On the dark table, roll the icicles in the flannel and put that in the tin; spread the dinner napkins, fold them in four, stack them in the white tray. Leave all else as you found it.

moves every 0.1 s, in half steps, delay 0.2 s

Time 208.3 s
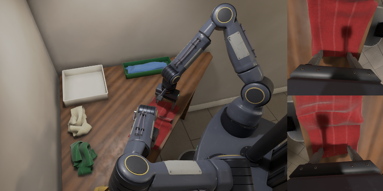C552 R536720410500600500411500545080e584609443 L508720356500600500588500453080e498627286

R506504506502502499500e500504504
hold
hold
R500490500500498500500 L503490498498498501500
R498478501500494500500 L505478497498496501500
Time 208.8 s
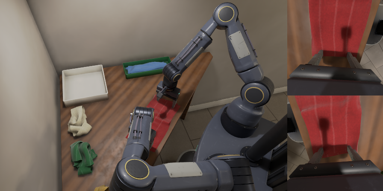C552 R537720413500600500413500549080e586609444 L506720354500600501587500451080e499627284

R497470499500492500500 L507470501500496500500
R499470498500494500500 L507472501500496500500
R499482498 L504482500
R500494500500498500500
hold
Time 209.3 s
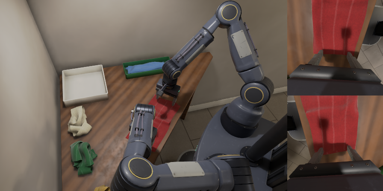C552 R536715413500600500411500545080e589606443 L507715354500600500589500454080e501622284

hold
R498498497500494500496 L505498502502494499496
R494496497500488500500 L508496502502486499500
R488494495498480501500 L512494505503478501500e500498500
R487494493498472501500 L518494508505472502496e503496501
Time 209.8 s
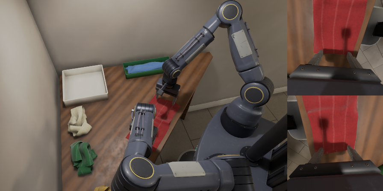C552 R536714413500600500409500542080e589607444 L507714354500600500590500456080e501622284

R484494493497468499496 L521494509505468502500e504490503
R482492492497468499500 L521492509505466502496
R482492492497468499496 L521492509505468502500
R482492492496468500500 L521492509507468501496
R483494491497470502496 L519492510506468499500
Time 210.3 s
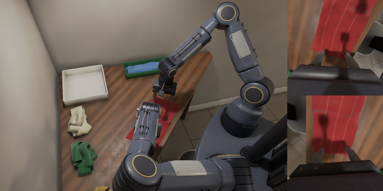C552 R532713411501600498402501518072e587610445 L511713356499600505598502481068e502619284

R483494491498468501500 L519492510504468500496
R482494489497466499496 L520494512505466502500e503492514
R482494489497468499500 L520494512505466502496
R484496488498470501496 L519496513507468501500
R485496486498468501500 L520496514507468501496
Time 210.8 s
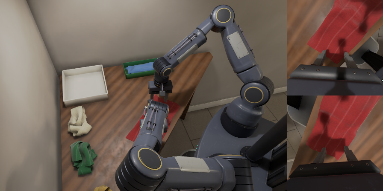C552 R526711408503600495401502484060e583614446 L517711360495599510599503516056e504615288

R484496484498466501496 L520496516505466502500
R484496484498468501500 L520498516504468503496
R483498482498468501496e478524498 L522498519504468503500e498498533
R484500479500466500500 L521500520505466502496
R483502478500468500496 L520502523505466502500
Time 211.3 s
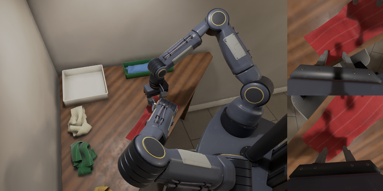C552 R521710404504600494411501454048e578619445 L522710364490599513589503545048e505612295

R484502475500468500500 L520502523504466503496
R484502475498468501496 L521502525504468503500
R485502477498466501500 L519502526504468503496
R484502475501466502496 L519502526506466503500
R484502475501468502500 L518502524506466503496
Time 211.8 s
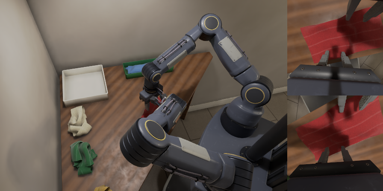C552 R516711399506600495427501431040e573622443 L527711370485598513572502569040e505611304

R487504477500470500496 L519504521504470503500e501510543
R490508483500474500500 L515508519504474503496
R492514486498484501496 L511514515503484501500
R495520487 L510520510500492500500
R496526489501498502500 L508526509
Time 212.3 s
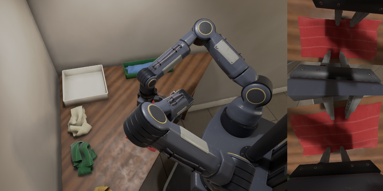C552 R512713393507600497451500413032e566626439 L532713377479597512549500587028e507612316

R496524493 L506524506
R500514496500500500500 L503514501
hold
hold
hold
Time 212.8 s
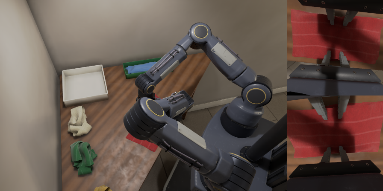C552 R511718390506600497454500411028e563630438 L533718379479597511546500589028e506616322

hold
hold
R500498500
hold
hold
R502498499
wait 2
R502504499 L502502499
R502508499 L502506499
R502510499 L502510499
R502510499e497514504 L502508499
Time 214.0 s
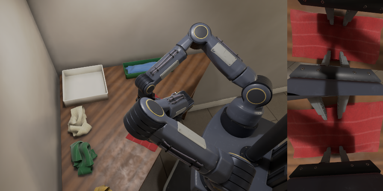C552 R511719390506600497454500411028e563630438 L533719379479597511546500589028e506616322

hold
R502502499
hold
hold
R502502499500500500497 L502504499500500500497
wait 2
R502502499500500500496 L502504499500500500496
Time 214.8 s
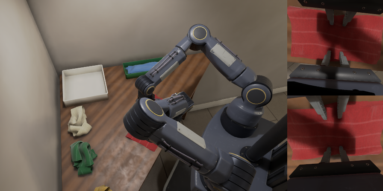C552 R511720390506600497454500411028e563632438 L533720379478597511546500589028e506617323

L502504499500500500508
R502502499500500500497 L502504499500500500497
hold
R502502499500500500497
hold
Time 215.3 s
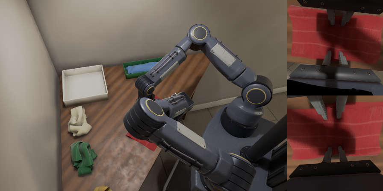C552 R511720390506600497454500411021e563632438 L533720379478597511546500589025e506617323

R502502499499500498497 L501504497500500500497
hold
R503502501500500500497 L501504497500498500497
hold
R503502501500500500497 L502504499500500500497
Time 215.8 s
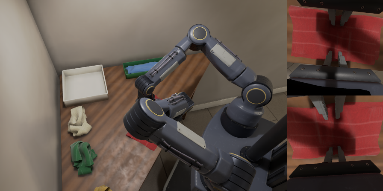C552 R511720390506600496454500411016e563632438 L533720379478597512547500588019e506617323

hold
R502502499500500500497 L502504499499500498497
hold
R503502501500500500497 L502504499500500500497
hold
